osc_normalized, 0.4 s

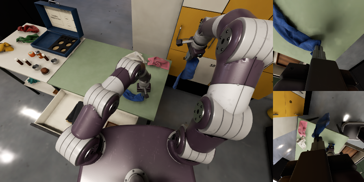R 513 -294 521, 25 -5 -97, -96 -14 -24, 4. L 460 -53 192, 0 0 -100, -2 -100 0, 3. Base. Head 0 60. Camera 10 -2 1024, 50 0 -87, 0 -100 0

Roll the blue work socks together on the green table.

[0.000, 0.000, 0.000, 0.000, 0.000, 0.000, 1.00, -0.011, -0.219, -0.197, -0.003, -0.004, 0.051, 0.94, 0.000, 0.000, 0.000, 0.000, 0.000]
